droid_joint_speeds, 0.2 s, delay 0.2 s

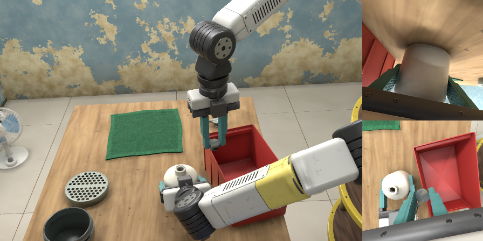R joints -15 49 12 71 -19 65 -72, 678 68 183, 0 0 -100, -97 -25 0, 29. L joints 28 74 30 63 27 55 -116, 767 71 45, 15 -85 -50, 98 17 0, 89. Camera 723 835 797, 3 -81 -58, -100 0 -6

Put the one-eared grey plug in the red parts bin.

[-0.10, -0.13, -0.16, 0.24, 0.12, -0.14, 0.70, 1.00, 0.00, 0.00, 0.00, 0.00, 0.00, 0.00, 0.00, 0.25]
